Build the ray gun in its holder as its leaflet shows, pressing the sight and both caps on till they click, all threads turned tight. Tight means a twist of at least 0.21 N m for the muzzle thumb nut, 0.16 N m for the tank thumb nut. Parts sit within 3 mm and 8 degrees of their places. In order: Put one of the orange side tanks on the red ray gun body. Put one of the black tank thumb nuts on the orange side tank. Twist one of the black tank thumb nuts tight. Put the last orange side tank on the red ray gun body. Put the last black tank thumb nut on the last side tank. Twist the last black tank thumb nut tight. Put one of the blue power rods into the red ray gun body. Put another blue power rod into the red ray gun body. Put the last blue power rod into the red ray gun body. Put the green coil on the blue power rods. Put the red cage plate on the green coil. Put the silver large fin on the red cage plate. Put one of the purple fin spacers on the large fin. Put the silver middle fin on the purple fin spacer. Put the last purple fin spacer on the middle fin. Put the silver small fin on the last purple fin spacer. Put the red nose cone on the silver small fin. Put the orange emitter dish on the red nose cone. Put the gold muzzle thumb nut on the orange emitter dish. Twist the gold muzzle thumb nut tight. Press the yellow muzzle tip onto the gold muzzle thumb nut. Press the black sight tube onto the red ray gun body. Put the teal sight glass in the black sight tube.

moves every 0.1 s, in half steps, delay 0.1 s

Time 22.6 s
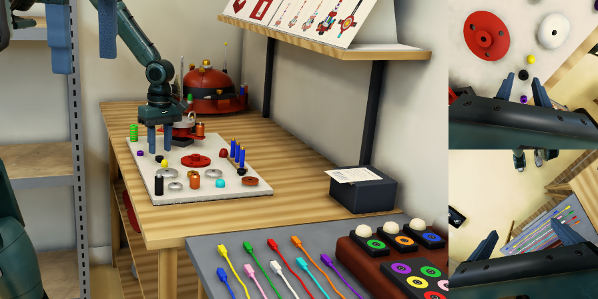C519 R462524404500600501520499598110e418480343 L461616584499600500421499438038e414503593

L498530501
L500524500
L500514500
L500506500
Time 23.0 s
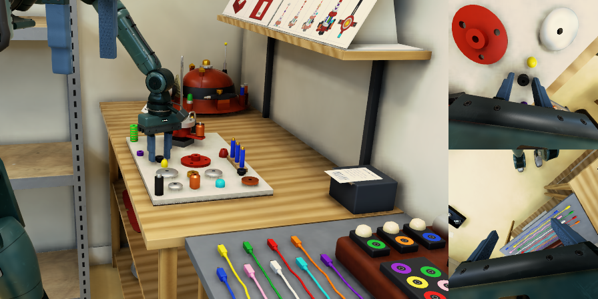C519 R462524404500600501520499598110e418480343 L460621584499600500421499439038e416506593

L500502500
hold
L500500500500500500477
hold
hold
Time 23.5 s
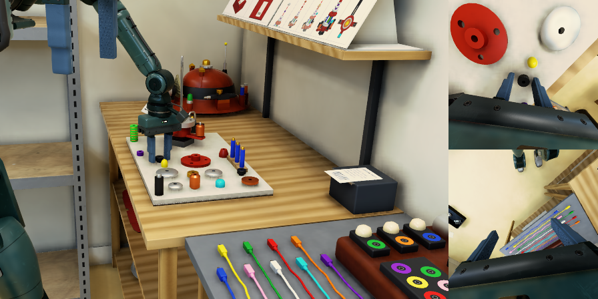C519 R462524404500600501520499598110e418480343 L460621584499600500421499439032e417506593

hold
hold
hold
L500498500
L501486502
